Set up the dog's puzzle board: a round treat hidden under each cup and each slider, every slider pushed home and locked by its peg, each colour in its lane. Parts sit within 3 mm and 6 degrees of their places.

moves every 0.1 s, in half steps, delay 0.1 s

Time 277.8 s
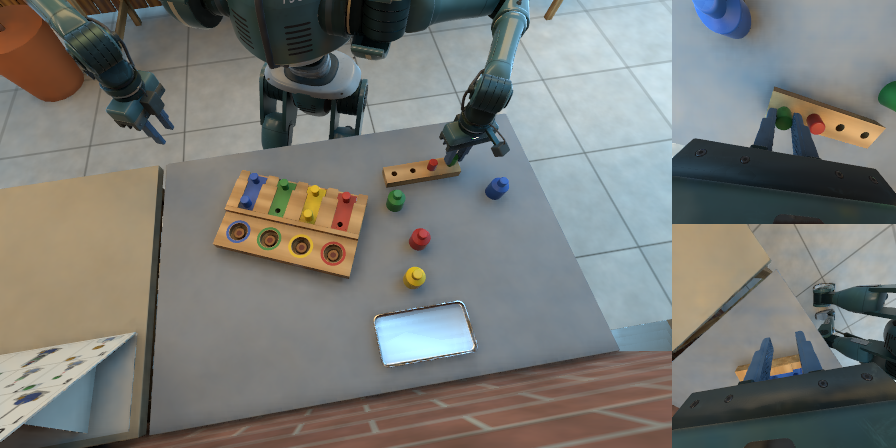C567 R397640369500600500526500597032e346570422 L572669368500600500404500473022e595613439

L494454500500500500500e501504497
L484444495e506504485
L453446486e515498455
L423458477e521490424
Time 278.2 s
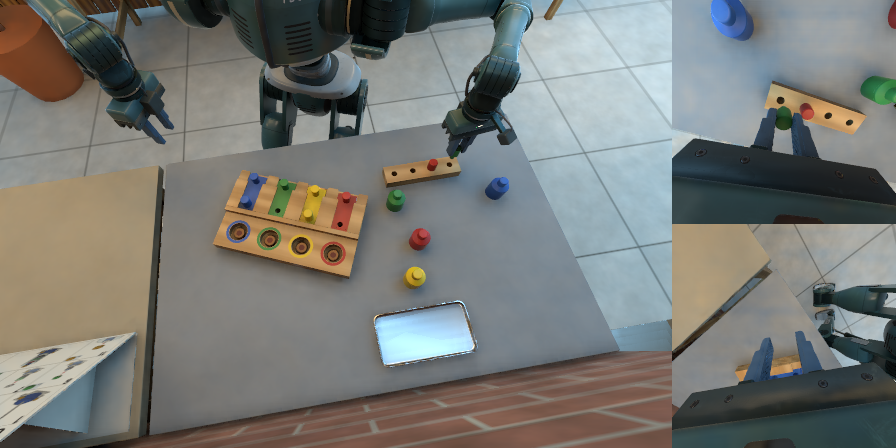C567 R397640369500600500526500597032e346570422 L569658367500600500404500473022e595613437

L402476471e521484396
L395492469e516478383
L393500470
L393500470
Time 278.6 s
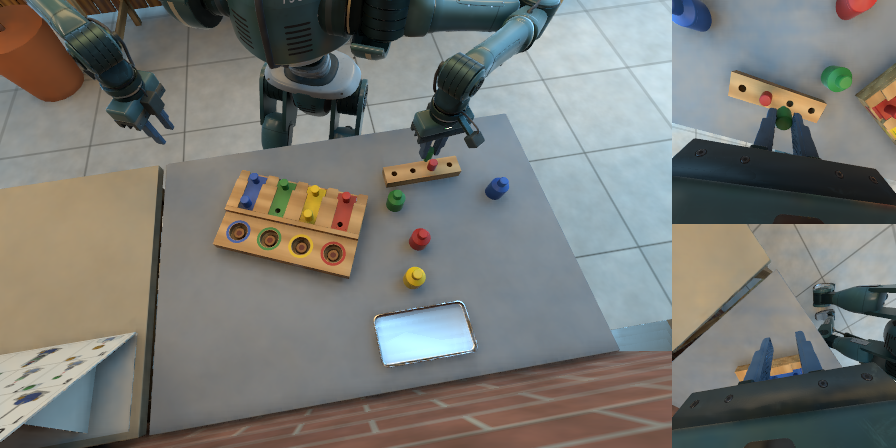C567 R397641369500600500526500597032e346570422 L548654360500600500404500473022e599610417

L395500469
L393500468
L394500466501500502500
L392498466
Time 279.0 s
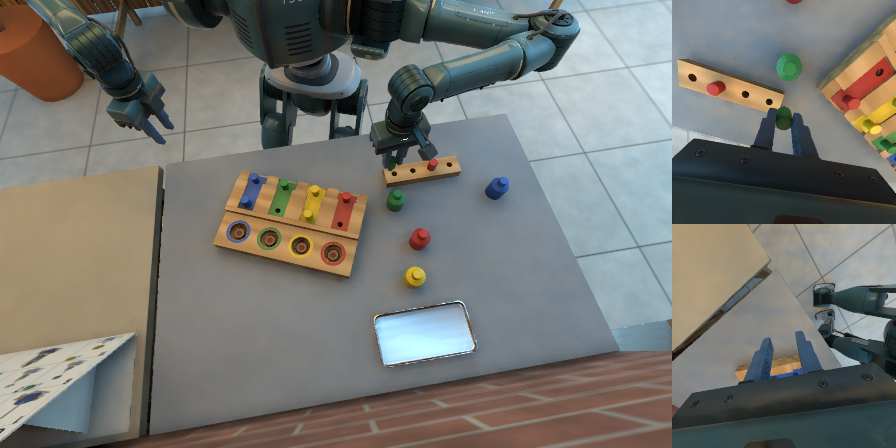C567 R397640369500600500526500597032e346570422 L526654353500600500404500473022e596603388

L394498467e422470378
L394500467500498500500e411468388
L394500466
L392498466
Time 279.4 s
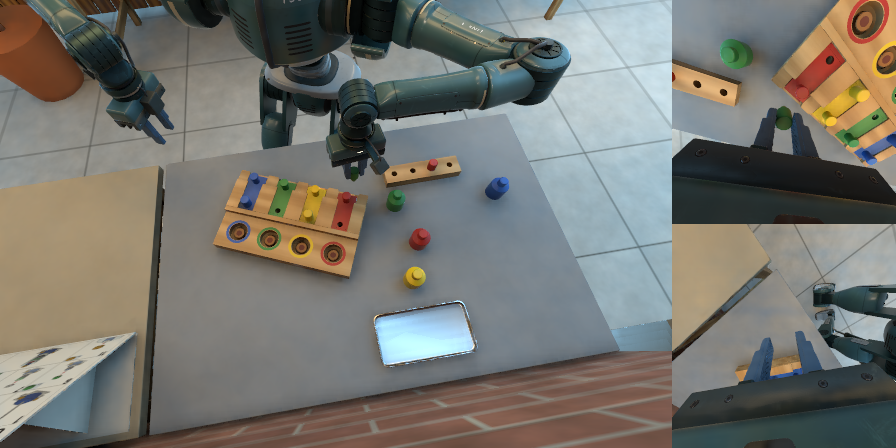C567 R397641369500600500526500597032e346570422 L503654346501600500404501473022e580597361

L392498466
L394498466
L394500466
L394502467
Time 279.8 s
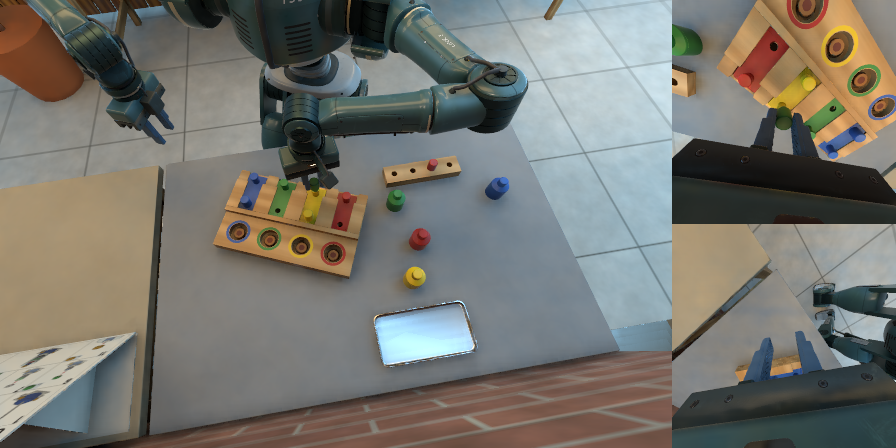C567 R397640369500600500526500597032e346570422 L481654339500600500404501472022e558594345

L401514469e405500468
L413528472e417508477
L443540479e445516487
L475542487
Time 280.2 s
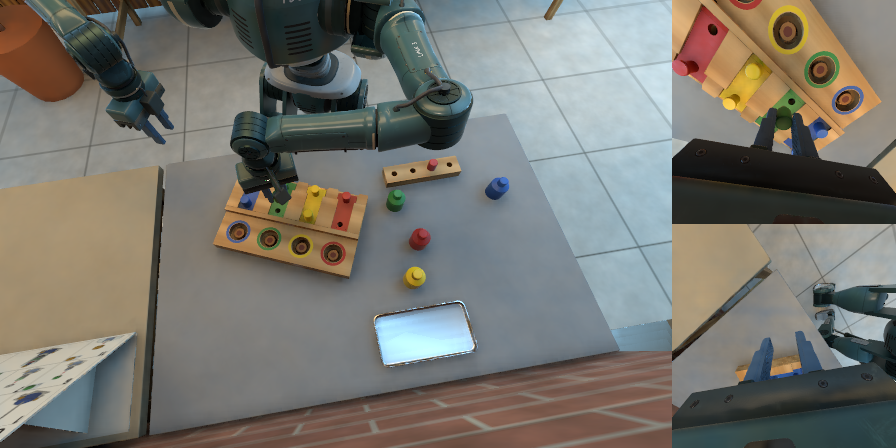C567 R397640369500600500526500597032e346570422 L462657334500600500404500472022e537595337

L494528494
L501514497
hold
L502502499
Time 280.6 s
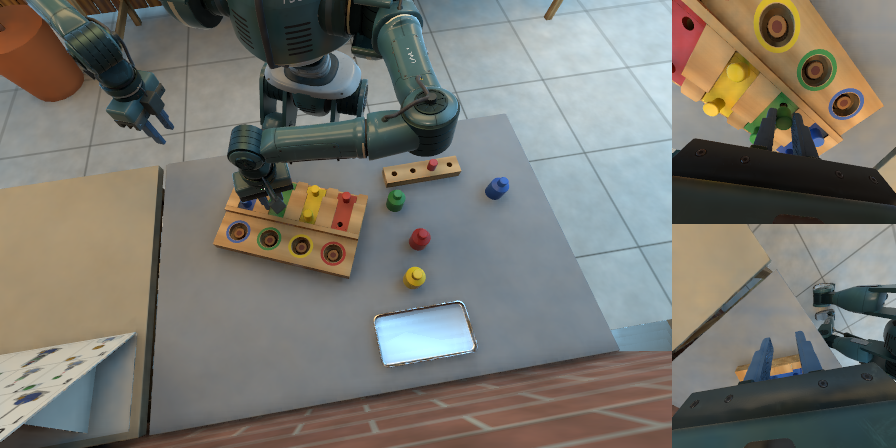C567 R397640369500600500526500597032e346570422 L459663332500600500404500473022e533598336

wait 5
L500502500
L500506500
L501510502
L501510502
